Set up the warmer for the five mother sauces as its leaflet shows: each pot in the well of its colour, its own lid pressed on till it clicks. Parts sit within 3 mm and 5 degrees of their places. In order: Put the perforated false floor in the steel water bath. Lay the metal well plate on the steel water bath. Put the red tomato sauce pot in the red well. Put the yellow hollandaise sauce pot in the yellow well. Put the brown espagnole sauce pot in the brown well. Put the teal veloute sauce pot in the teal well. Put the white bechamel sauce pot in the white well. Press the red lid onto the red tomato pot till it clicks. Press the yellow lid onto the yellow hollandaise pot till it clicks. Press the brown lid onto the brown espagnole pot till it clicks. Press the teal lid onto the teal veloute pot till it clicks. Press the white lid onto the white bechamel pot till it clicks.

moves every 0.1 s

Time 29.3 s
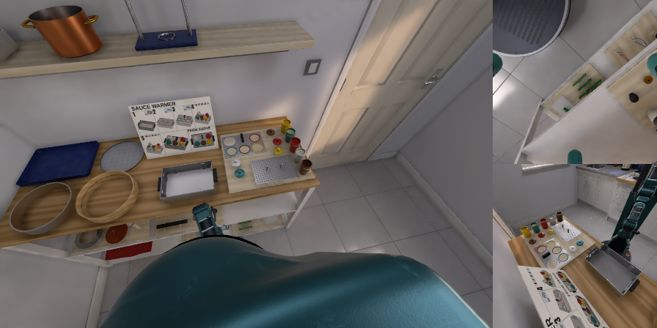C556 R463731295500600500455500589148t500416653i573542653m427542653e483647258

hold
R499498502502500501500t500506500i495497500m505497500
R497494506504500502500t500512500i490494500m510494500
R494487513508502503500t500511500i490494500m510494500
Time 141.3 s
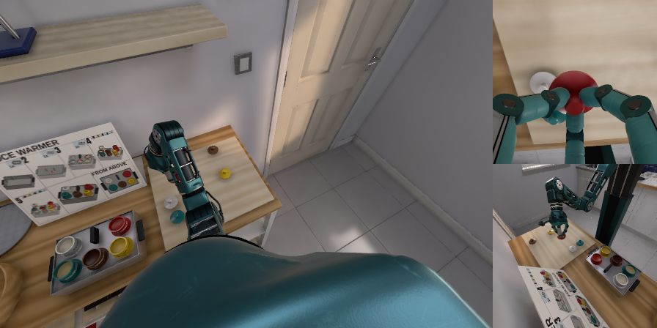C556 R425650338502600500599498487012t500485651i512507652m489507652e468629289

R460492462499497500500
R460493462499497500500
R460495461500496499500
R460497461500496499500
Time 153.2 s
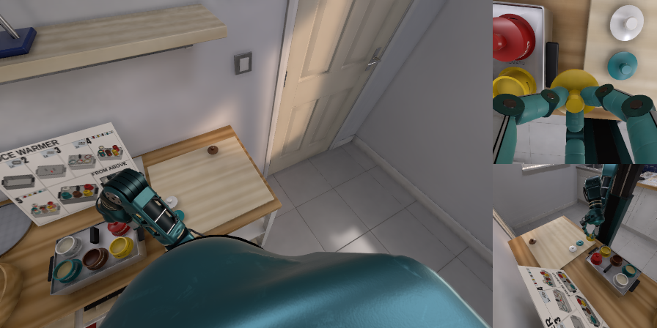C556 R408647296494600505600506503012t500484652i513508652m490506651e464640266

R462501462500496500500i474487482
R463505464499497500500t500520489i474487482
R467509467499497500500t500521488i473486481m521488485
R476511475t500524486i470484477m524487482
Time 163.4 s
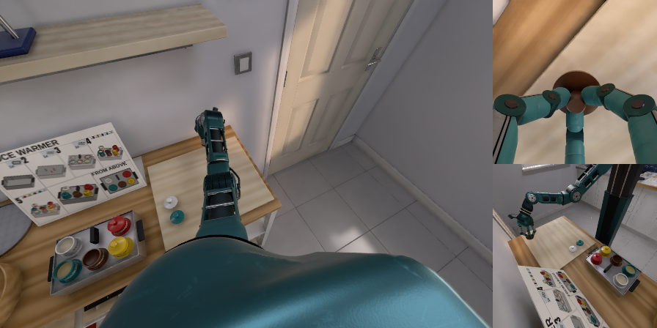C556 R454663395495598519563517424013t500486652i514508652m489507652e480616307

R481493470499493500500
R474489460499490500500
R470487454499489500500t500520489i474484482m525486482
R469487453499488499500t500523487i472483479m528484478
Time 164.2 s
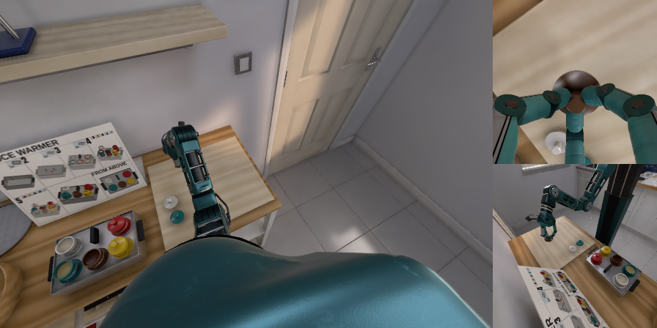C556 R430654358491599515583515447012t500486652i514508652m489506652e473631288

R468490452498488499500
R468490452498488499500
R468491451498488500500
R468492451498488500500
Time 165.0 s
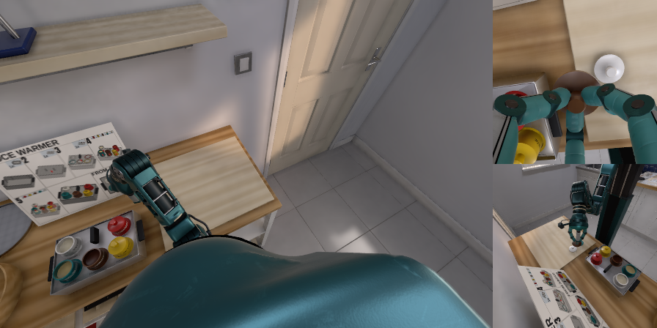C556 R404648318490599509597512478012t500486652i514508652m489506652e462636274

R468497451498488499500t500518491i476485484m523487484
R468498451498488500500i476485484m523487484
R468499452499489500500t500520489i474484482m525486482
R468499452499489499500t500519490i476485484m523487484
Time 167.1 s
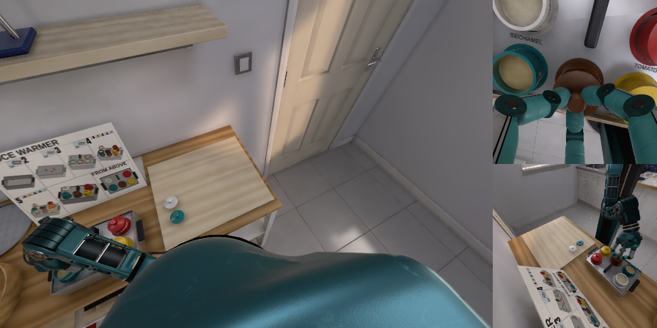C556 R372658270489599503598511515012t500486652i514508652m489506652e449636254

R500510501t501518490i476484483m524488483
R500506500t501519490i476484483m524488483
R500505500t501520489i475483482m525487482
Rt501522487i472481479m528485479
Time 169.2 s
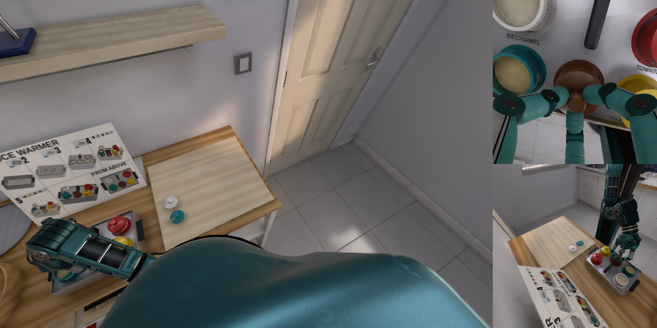C556 R372659270489599503598510515017t500484653i516509653m487508653e450637254

Rt500498499i502501499m498501499
Rt500494500i504503500m494504500
Rt500495500m493504500
Ri502501501m496502501
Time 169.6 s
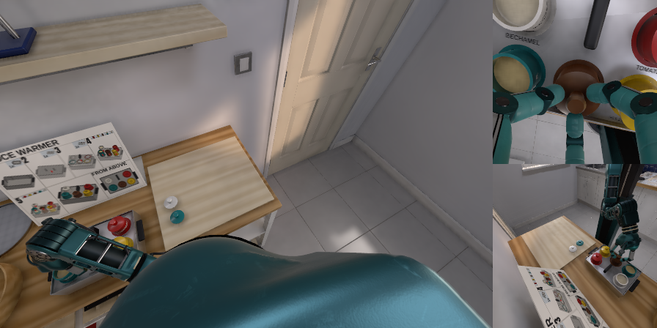C556 R372659270490599503598510515027t500479652i520511652m481511652e450637254

Rt500499500i499500500
R500496500
R500489500
R502481502500501500500t500498500i501501500m498501500
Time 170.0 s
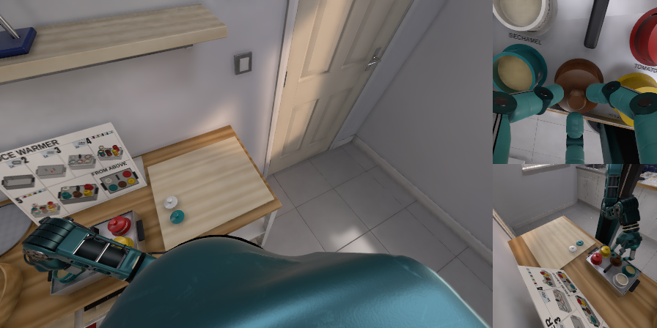C556 R373656270490599503598510515027t500478652i519511652m481511653e450636254

R506474504500502500500
R514476510500503499500
R525485518499505498500
R534495525499506498500
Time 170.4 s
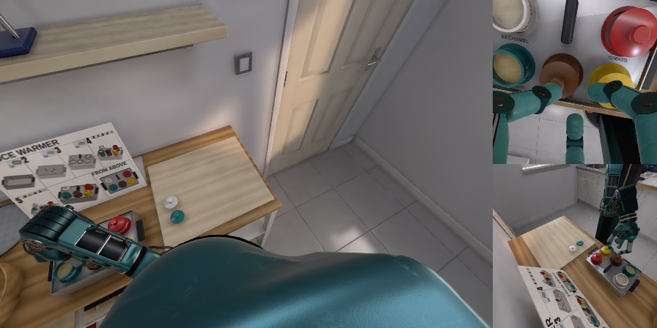C556 R380648276491600503599509509031t500476652i520512652m479512653e449635257

R540501529499507497500
R543505530499508497500
R543507530499509497500
R543510531499508497500
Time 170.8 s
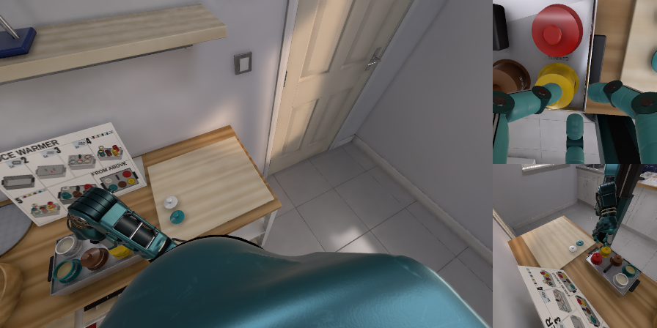C556 R398650288494600502600506498031t500476652i520512652m479512653e458639261

R542511530499508497500
R542513530499508497500
R542514530499508497500
R540515529499508498500
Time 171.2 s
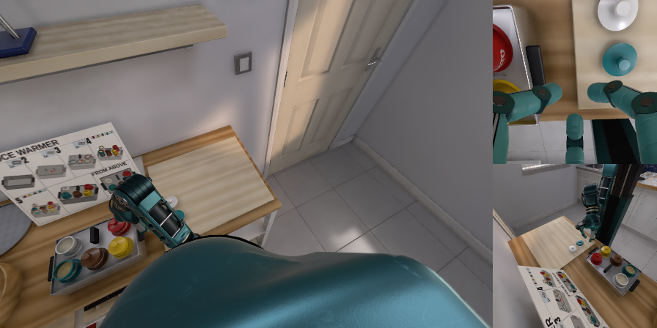C556 R416656300498600501599502486031t500476652i520512652m479512653e468642263

R539516528499508498500
R533515523500506498500
R523511517500504498500
R512506509
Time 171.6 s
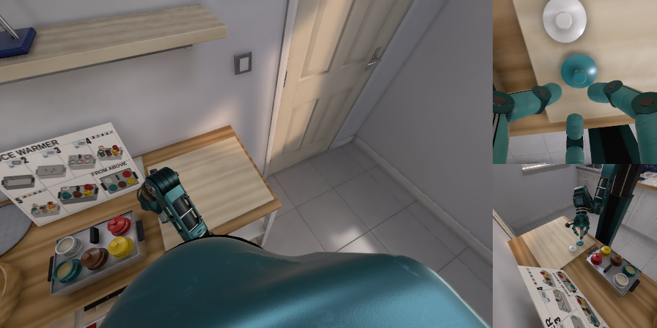C556 R428661309500600500598500478031t500476652i520512652m479512653e475644263

R504503504
hold
R500500500
hold
hold
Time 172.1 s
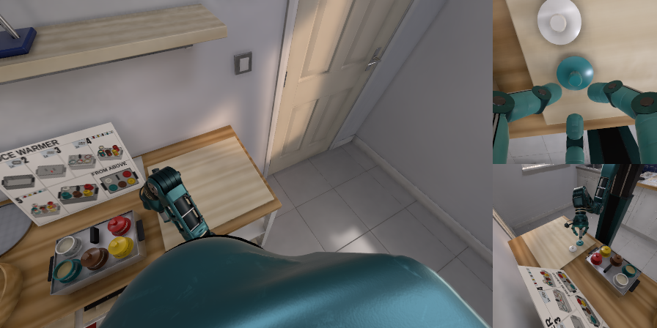C556 R428662310500600500598500478031t500476652i520512652m479512653e476644263

R500507500
R500516500
R501527499
R501532499
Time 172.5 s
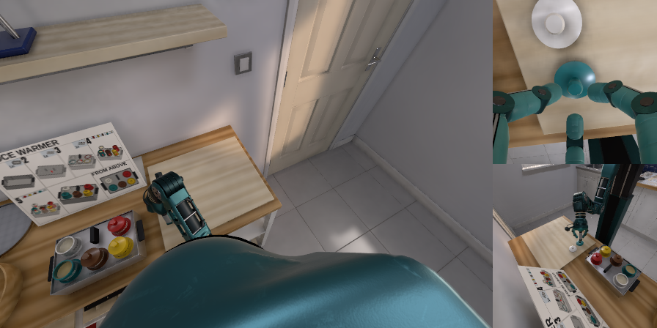C556 R428670309500600500598500479031t500476652i520512652m479512653e478645260

R500528500
R500520500
R500511500
hold
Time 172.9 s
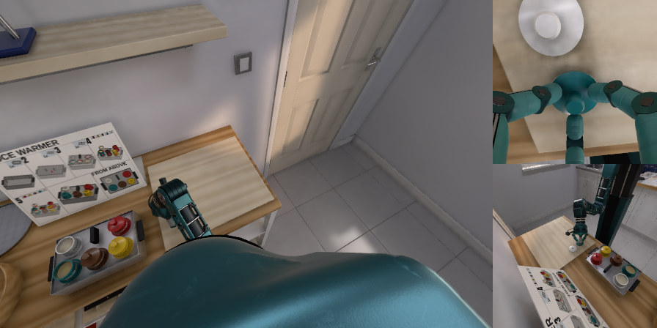C556 R428677309500600500598500479031t500476652i520512652m479512653e480646257

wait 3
Rt500502500i498499500m503498500
Rt500504500i496498500m505497500
hold
Rt500504500i496497500m505497500
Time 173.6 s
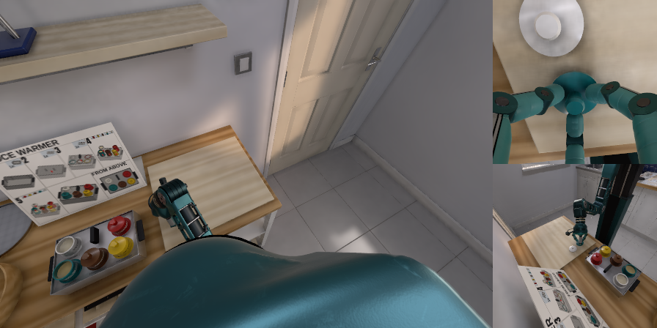C556 R428677309500600500598500478024t500479652i518510653m483510653e480646257

Rt500504501i496497500m505497500
Rt500504501i496497500m505497500
Rt500505500i495497500m505497500
Rt500506499i499500499m501500499
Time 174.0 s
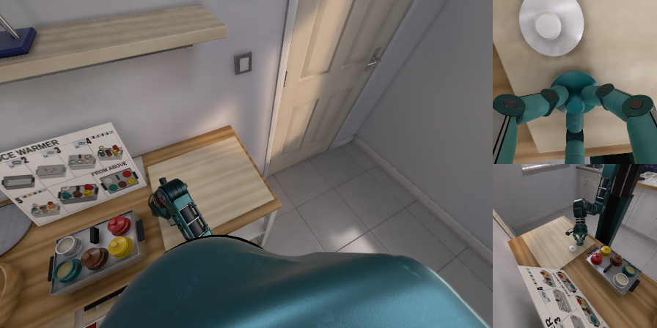C556 R428677309500600500598500479016t500484653i514508653m487508654e480646257

Rt500510495i487493493m514492492
Rt500520488i475486482m526485481
R500499500t500526483i467481473m534480472
R500495500
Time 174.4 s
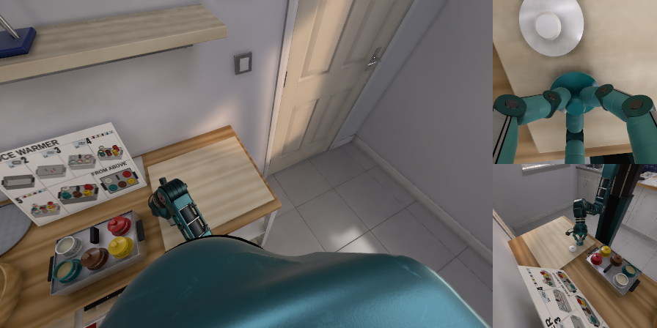C556 R428677309500600500598500478012t500486652i513507652m488507652e480646257

R500489500i468482474
R500479500
R500472500
R500475500
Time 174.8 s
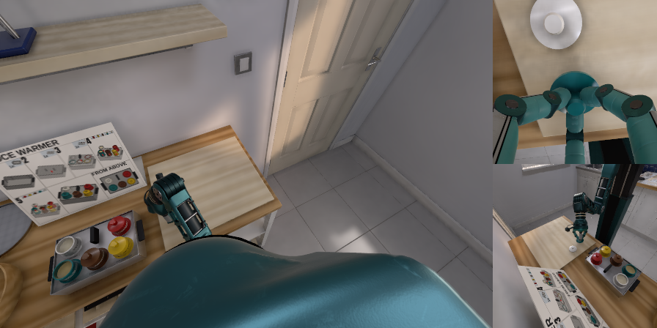C556 R428668309500600500598500479012t500486652i513507652m488507652e478646260

R500482500
hold
R500497500
hold
hold
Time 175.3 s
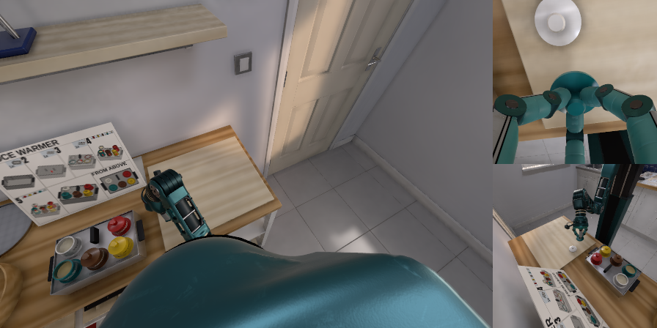C556 R428664309500600500598500479012t500486652i513507652m488507652e477645262

R499492499500499500500
R496485498500497500500
R485481494500496500500
R474481489499495499500
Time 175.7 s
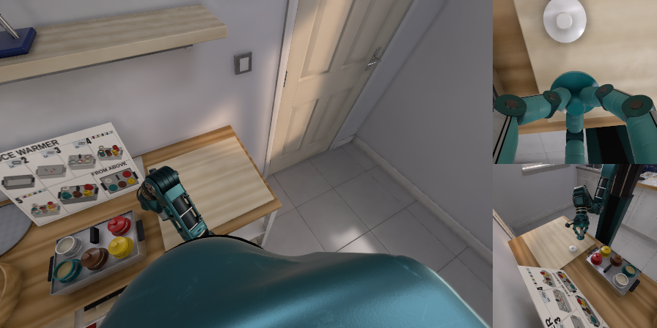C556 R426659308500600500598500482012t500486652i513507652m488507652e474643264

R462483483499494499500
R455487479499493499500t500524485i467483475m533482473
R452489476499493500500i467483475m533482473
R452489475499493500500i467483474m534482473
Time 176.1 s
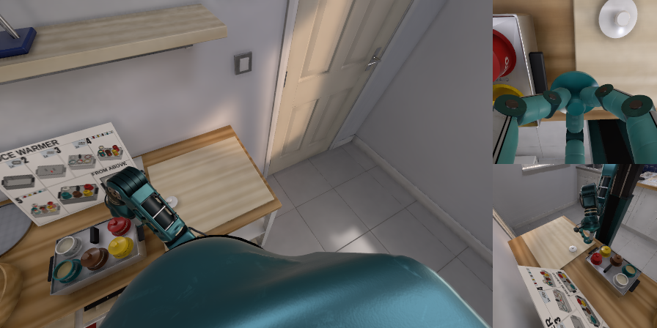C556 R409653300502600499600498491012t500486652i513507652m488507652e462639267

R452489475500492500500i467483474m534482472
R453490474500492500500i467483474m534482472
R454491473499493500500i467483474m534483473
R454492472499493500500i467483474m534483472
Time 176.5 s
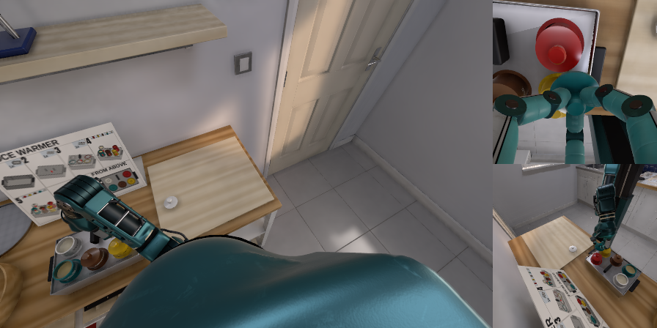C556 R389649289503600499600497502012t500486652i513507652m488507652e449633265

R455493470500492500500i467483474m534483472
R456494468500492500500i467483474m534483472
R458496465500493500500i467483474m534483472
R460499463499493500500i467483474m534483472
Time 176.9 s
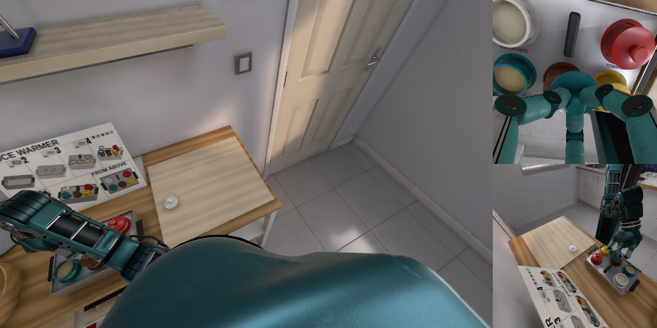C556 R370647276505600499599496513012t500486652i513507652m488507652e437625260

R462505464499493500500i467483474m534483472
R465509467500493500500i467483474m534483472
R475511477i467484474m534483472
R485510487500498501500i467484474m534483472
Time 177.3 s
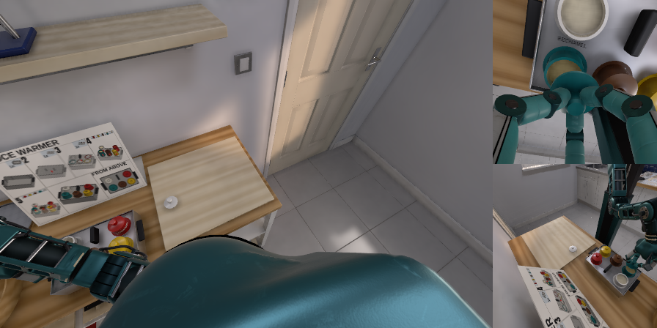C556 R356650263506600499597494522012t500486652i513507652m488507652e429619254

R494507495i467484474m534483472
Ri467484474m534483472
Ri467484474m534483472
Ri467484474m534483472
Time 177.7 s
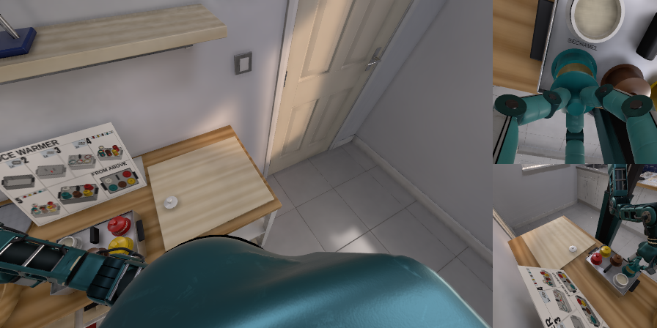C556 R354652261505600499597495522012t500486652i513507652m488507652e428619253

Ri467484474m534483472
Ri467484474m534483472
R500503501i467484474m534484472
R500509501i467484474m534484472
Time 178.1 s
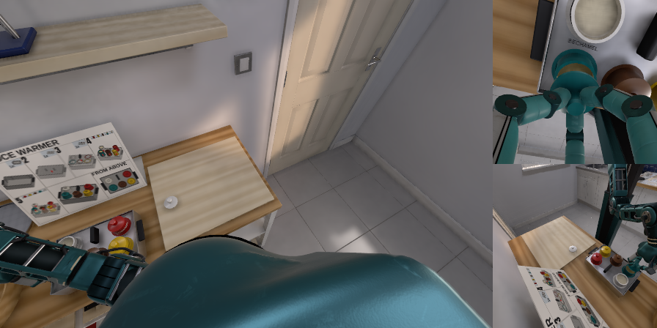C556 R355652261505600499597496522012t500486652i513507652m488507652e429619254

R501514501i467484474m534484472
R500517501i467484474m534484472
R500515501i466484474m534484472
R500510500500500501500i466484474m534484472
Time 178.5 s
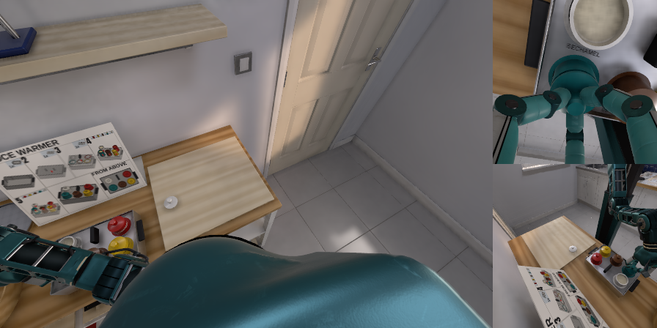C556 R355659262505600499597495522011t500486652i513507652m488507652e430621254

R500505500i466484474m534484472
R500504500i467485475m534484473
R500505500i467485475m534484473
Ri467485475m534484473
R500503500i467485475m534484473
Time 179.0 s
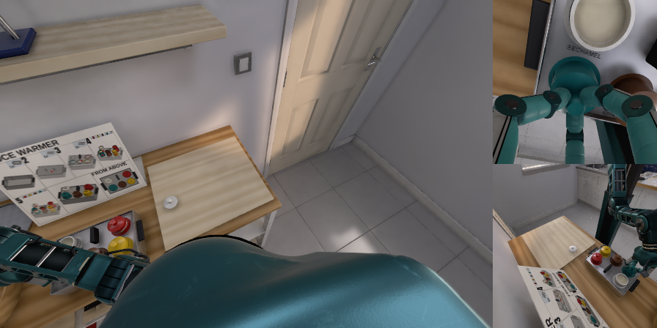C556 R354659262504600499597497522011t500486652i513507652m488507652e430621254

R500501500i467485475m534484473
R500498500i467485475m534484473
R500495500i467485475m534484473
R500493500t500523486i466485474m534484473
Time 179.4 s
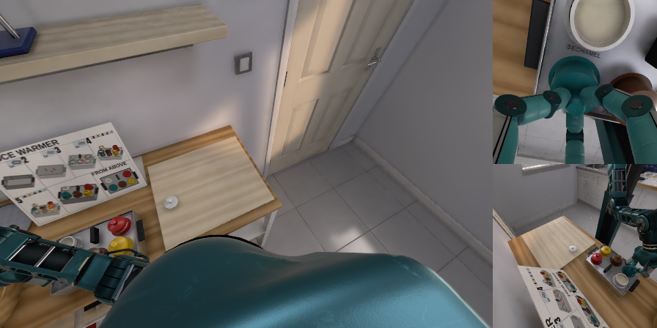C556 R355659262505600499597496522011t500486652i513507652m488507652e431621253

Ri466485474m535484473
Ri466485474m535484473
Ri466485474m535485473
Ri466485474m535485473
R500501500i466485474m535485473
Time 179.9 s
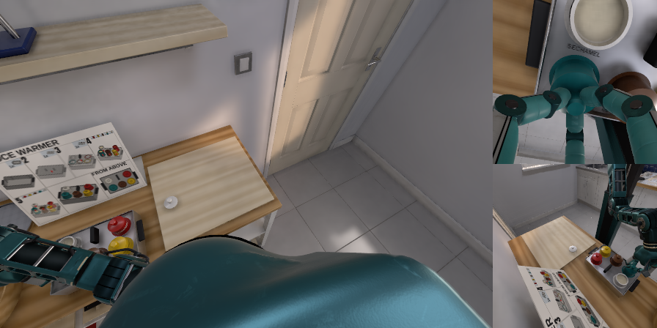C556 R355658262504600499597496522011t500486652i513507652m488507652e430621253

R501504500i466485474m535485473
R501505500501500500500t500512494i481492489m519492489
Rt500499500i499500500m501500500
R500501500i501500500m499500500
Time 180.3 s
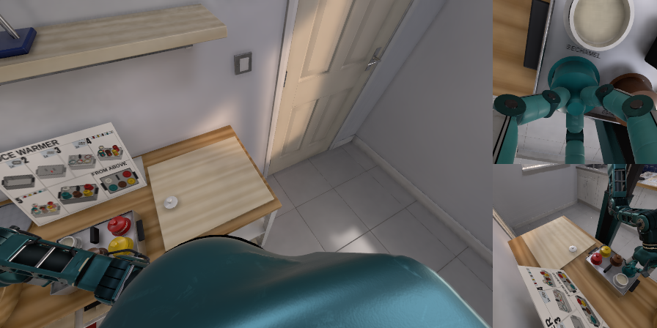C556 R354659262504600499597496522014t500485652i514508652m487508653e430621253

Rt500499500i501501500m499501500
Rt500499499i501501499m499501499
Rt500498499i502501499m498501499
Rt500494500i504503500m495503500
Rt500495501m494503500
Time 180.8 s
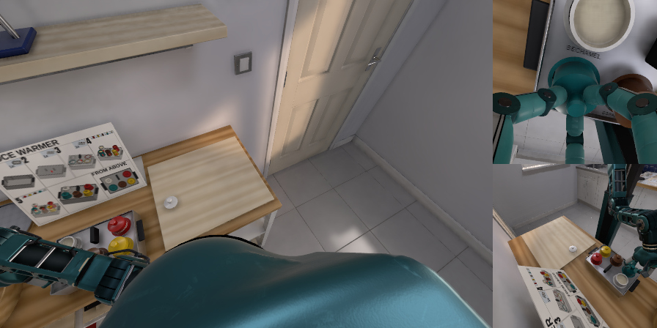C556 R355660262504600499597496522023t500480652i517510652m483510652e431621253

Rm496502500
Rm499501500
R500496500
R500488500
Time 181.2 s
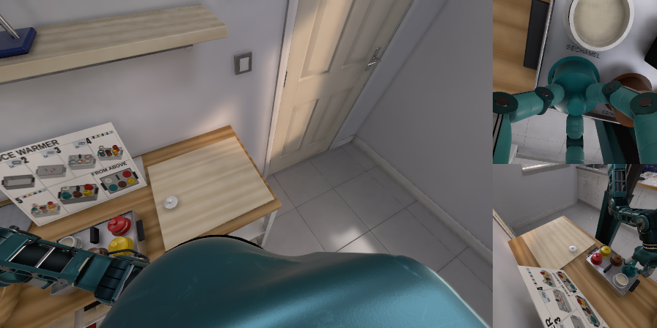C556 R355659262504600499597496522027t500479652i519511652m481511652e431621253

R501477501t500498500i501501500m499501500
R503465503
R509464508500501500500t500498500
R516474516500502500500
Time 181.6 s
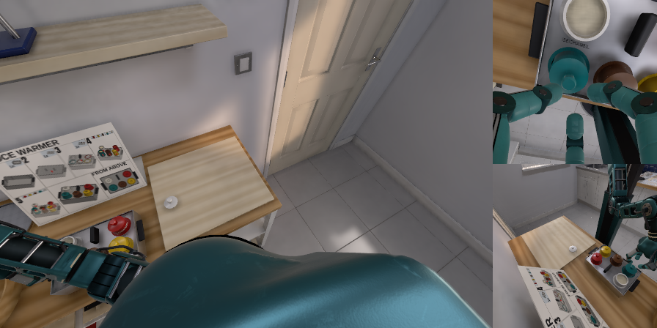C556 R357646264504600500598496521030t500477652i520512652m480512652e429619255

R525487525
R533499533500501500500
R538507538500502500500
R539509539500502500500
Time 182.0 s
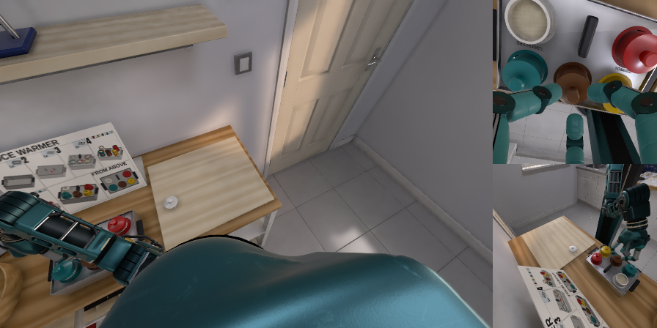C556 R371645278503600500598497519031t500476652i520512652m480512652e436624261

R538510538500502500500
R538511538500502500500
R538511538500502500500
R538511538500502500500
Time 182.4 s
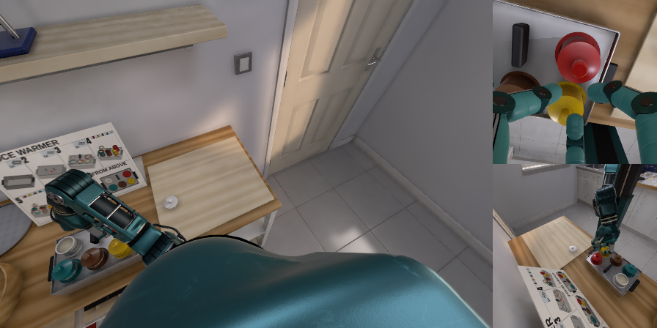C556 R387650294502600499599498516031t500476652i520512652m480512652e447630268

R538512538500502501500
R538513538500502500500
R538514538501502500500
R537514537501502500500
